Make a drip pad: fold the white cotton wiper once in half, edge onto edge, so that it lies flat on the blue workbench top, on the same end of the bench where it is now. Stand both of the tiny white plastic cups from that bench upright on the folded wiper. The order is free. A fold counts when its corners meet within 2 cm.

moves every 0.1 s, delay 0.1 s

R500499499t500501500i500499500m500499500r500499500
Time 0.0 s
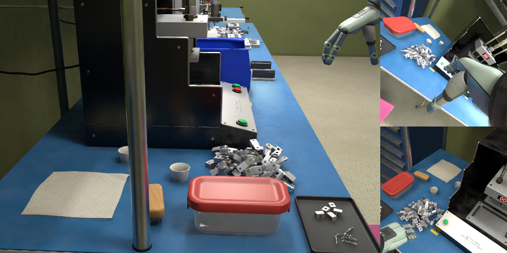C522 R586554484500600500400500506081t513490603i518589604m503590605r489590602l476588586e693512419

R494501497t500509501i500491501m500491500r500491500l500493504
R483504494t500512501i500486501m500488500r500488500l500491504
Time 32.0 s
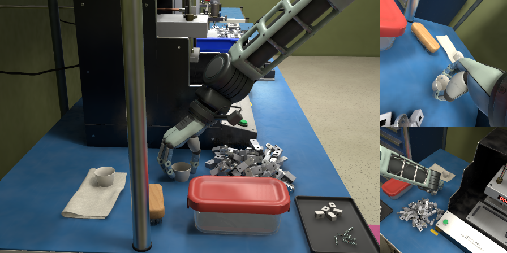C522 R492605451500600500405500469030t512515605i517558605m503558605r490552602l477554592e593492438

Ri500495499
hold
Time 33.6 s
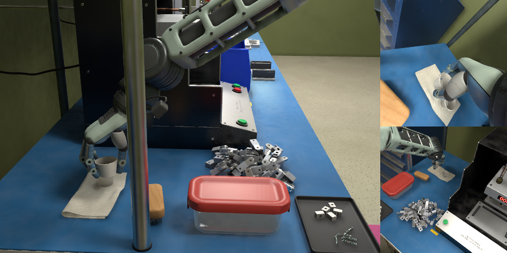C522 R455595427500600500405500469026t513517604i518556605m503556605r490550602l477552592e571499429

R490525493
R498521499
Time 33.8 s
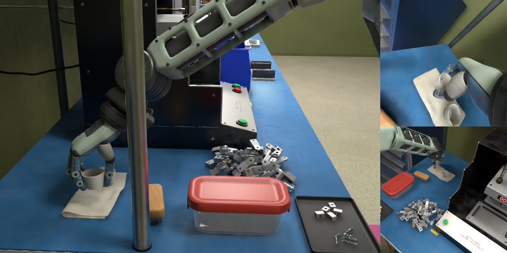C522 R452601425500600500405500469026t513517604i518556605m503556605r490550602l477552592e566502429

R501514500
R501506500
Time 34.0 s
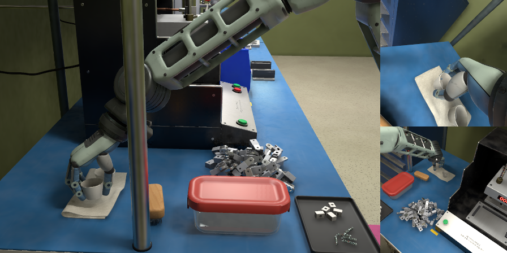C522 R452604425500600500405500469026t513517604i518556605m503556605r490550602l477552592e565503430

R501501499
R501499499
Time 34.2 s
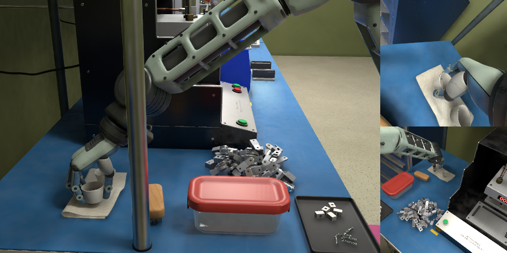C522 R452605425500600500405500469026t513517604i518556605m503556605r490550602l477552592e565503430

hold
Rt500504499i500497499
Rt500501500i500499500
Rt500499500i500501500m500501500r500501500l500501500
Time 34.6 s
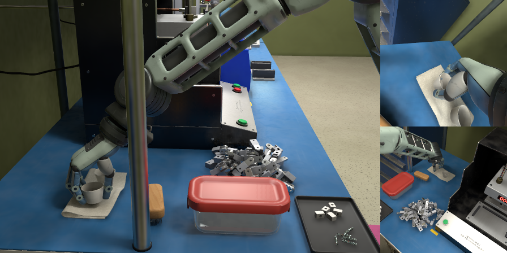C522 R452605425500600500405500469027t513517604i518557605m503556605r490550602l477552592e565503430

Rt500498500i500502500m500503500r500503500l500503500
R501499500t500497500i500503500m500504500r500504500l500504500
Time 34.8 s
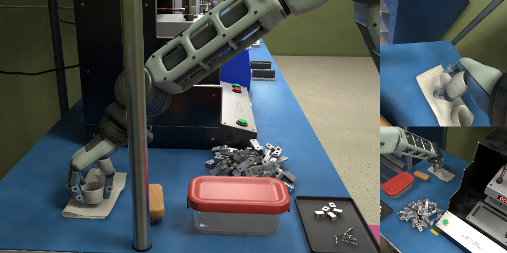C522 R452605425500600500405500469028t513516605i518558605m503556605r490551602l477552592e565503430

Rt500496500i500504500m500505500r500505500l500505500
Rt500490500i500513500m500513500r500515500l500517500
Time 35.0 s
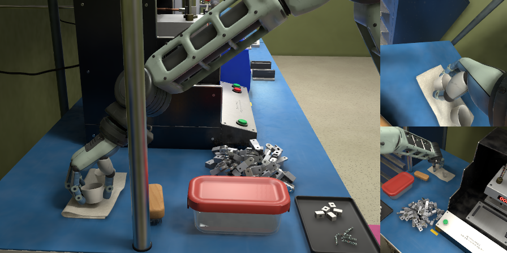C522 R452605425500600500405500469032t513514604i518559605m503559605r490554602l477555592e565503430

Rt500485500i500518500m500518501r500521501l500523498
Rt500489500i500515500m500515500l500517498
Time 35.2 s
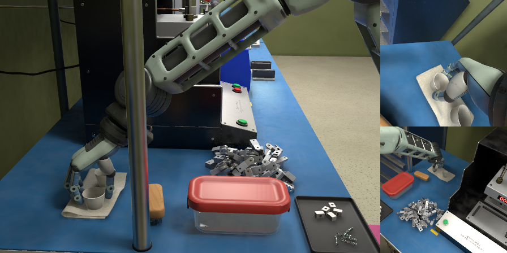C522 R452605425500600500405500469046t513508605i518567606m503567605r490562602l476566593e565503430

Rr500513499l501507498
Rr500506499
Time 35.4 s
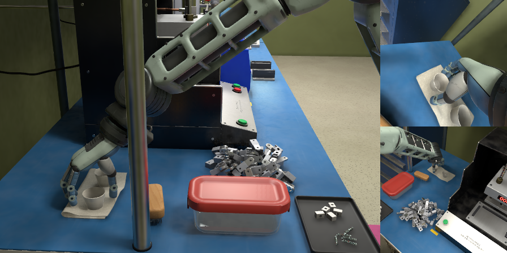C522 R452605425500600500405500469064t512501605i518577606m503577605r490574603l476577591e565503430

Rl501501500
Rr500501500l500501500
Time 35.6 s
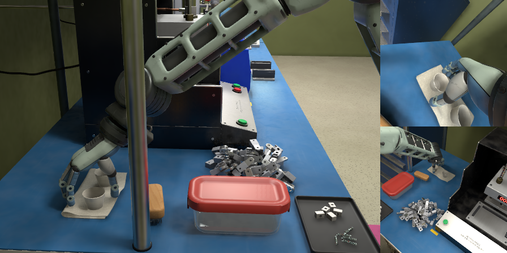C522 R452605425500600500405500469066t512500605i518578606m503578605r490578602l477577590e565503430

hold
R501497500l500501500
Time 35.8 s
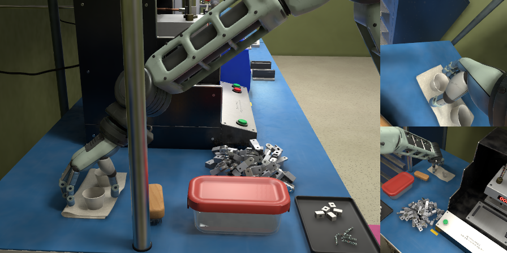C522 R452605425500600500405500469066t512500605i518578606m503578605r489579602l477578591e565503430

R501490500
R501481500
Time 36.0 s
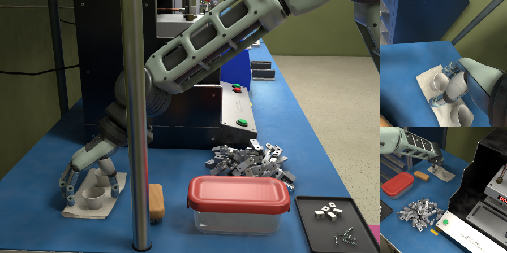C522 R452604425500600500405500469066t512500605i518578606m503578605r489579602l477578591e565502430

R501472500
R503466503
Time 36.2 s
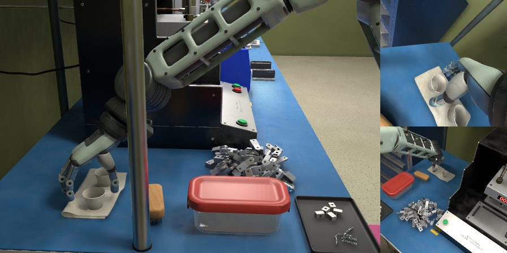C522 R452600425500600500405500469066t512500605i518578606m503578605r489579602l477579590e568501429

R509466510
R514468518
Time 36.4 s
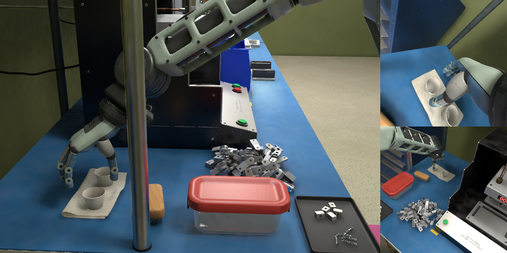C522 R453593426500600500405500469066t512500605i518578606m503578605r489579602l477580590e572499429

R518472525
R521475529
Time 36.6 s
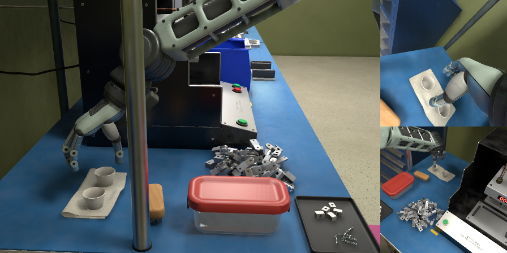C522 R456586430500600500405500469066t513500605i518578606m503578605r489579602l477580590e576497430

R521478529
R520480527
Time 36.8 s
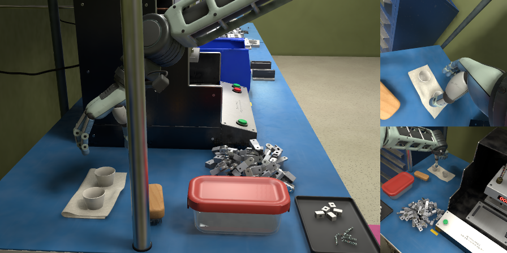C522 R460581437500600500405500469066t513500605i518578606m503578605r489579602l477580590e581495432

R516484521
R511489514
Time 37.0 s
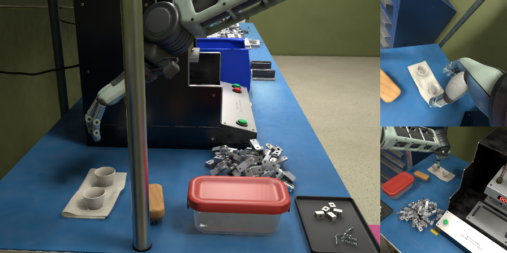C522 R464577443500600500405500469066t512500605i518578606m503578605r489579602l477580590e585494433

R506494507
hold
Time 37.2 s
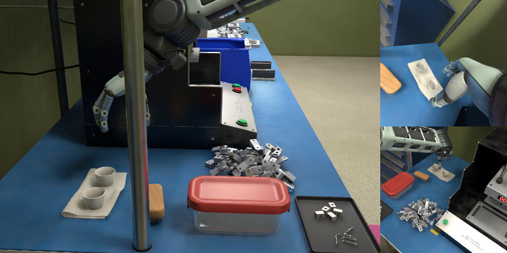C522 R466576445500600500405500469066t512500605i518578606m503578605r489579602l477580590e586493433

hold
hold
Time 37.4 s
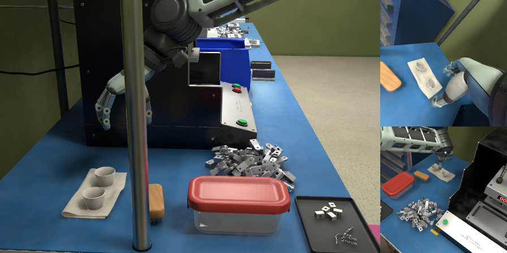C522 R466576445500600500405500469066t512500605i518578606m503578605r489579602l477580590e586493433

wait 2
R501498498
hold
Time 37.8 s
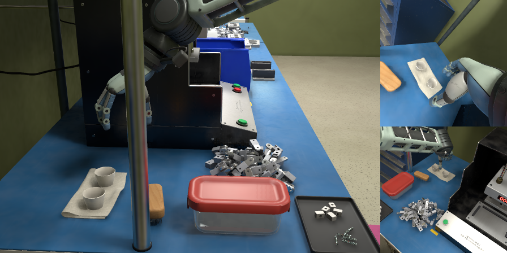C522 R466575445500600500405500469066t512500605i518578606m503578605r489579602l477580590e586493433

hold
hold
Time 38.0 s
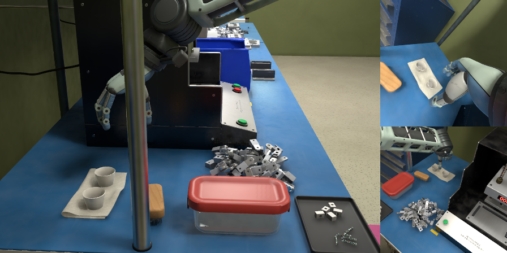C522 R466575445500600500405500469066t512500605i518578606m503578605r489579602l477580590e586493433

hold
hold
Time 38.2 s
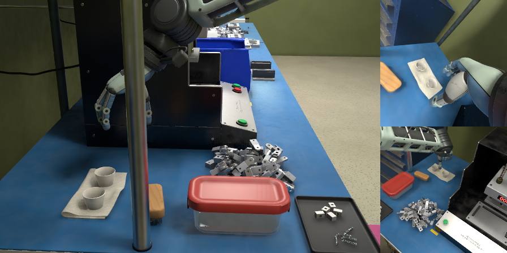C522 R466575445500600500405500469066t512500605i518578606m503578605r489579602l477580590e586493433

hold
hold
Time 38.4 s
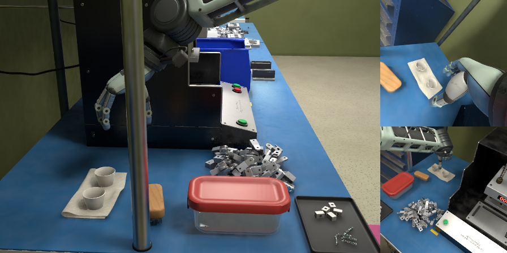C522 R466575445500600500405500469066t512500605i518578606m503578605r489579602l477580590e586493433

hold
hold
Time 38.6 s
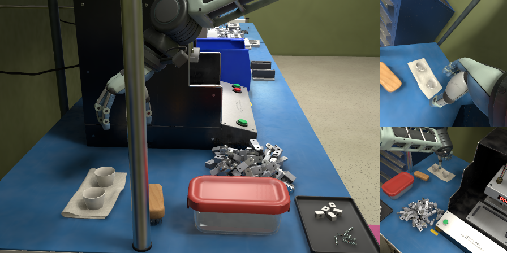C522 R466575445500600500405500469066t512500605i518578606m503578605r489579602l477580590e586493433

done
